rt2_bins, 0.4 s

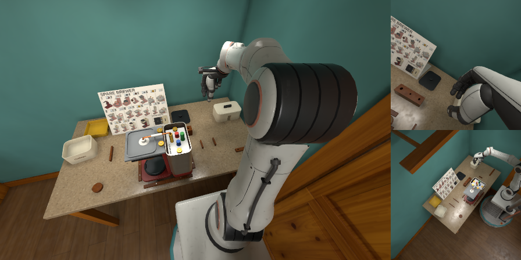R 637 -87 332, -5 6 -100, 100 0 -5, 29, tips 21 41 177, 34 91 179, 9 92 178, -14 57 94, -30 56 84. Base. Camera 16 138 827, 62 -15 -77, -24 -97 0

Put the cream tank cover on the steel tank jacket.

0 163 71 94 124 127 128 201 128 128 128 128 128 128 128 128 128 128 128 128 128 128 128 128 128 128
